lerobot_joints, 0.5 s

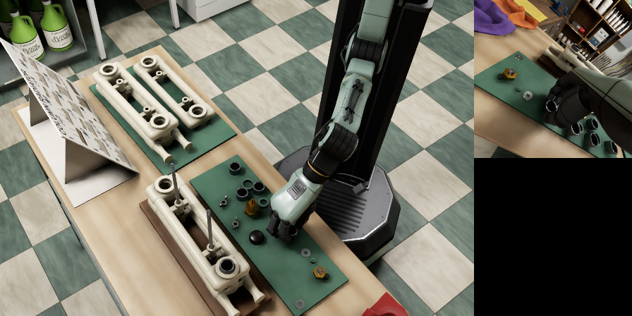R joints -2 4 96 -22 -70 37, 603 -33 36, 0 0 -100, 84 -54 0, 28, tips 19 32 149, 31 79 150, 8 79 150, -14 48 79. Torso joints 792. Base. Camera 1227 77 1126, -56 -23 -79, -38 93 0
{"j1.pos": -2.3, "j2.pos": 4.2, "j3.pos": 95.8, "j4.pos": -21.6, "j5.pos": -69.8, "j6.pos": 37.0, "grip.pos": 24, "thumb_x.pos": 19.2, "thumb_y.pos": 32.4, "thumb_z.pos": 148.9, "index_x.pos": 30.7, "index_y.pos": 79.1, "index_z.pos": 150.1, "middle_x.pos": 8.2, "middle_y.pos": 79.0, "middle_z.pos": 150.0, "ring_x.pos": -13.6, "ring_y.pos": 48.2, "ring_z.pos": 79.3, "t1.pos": 791.8, "forward.pos": 0.0, "left.pos": 0.0, "turn_left.pos": 0.0}

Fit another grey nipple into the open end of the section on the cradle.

{"j1.pos": -2.3, "j2.pos": 4.2, "j3.pos": 95.9, "j4.pos": -21.6, "j5.pos": -69.8, "j6.pos": 37.1, "grip.pos": 7, "thumb_x.pos": 21.5, "thumb_y.pos": 51.7, "thumb_z.pos": 144.1, "index_x.pos": 30.0, "index_y.pos": 69.7, "index_z.pos": 148.2, "middle_x.pos": 7.2, "middle_y.pos": 70.4, "middle_z.pos": 147.3, "ring_x.pos": -13.6, "ring_y.pos": 48.2, "ring_z.pos": 75.3, "t1.pos": 791.8, "forward.pos": 0.0, "left.pos": 0.0, "turn_left.pos": 0.0}
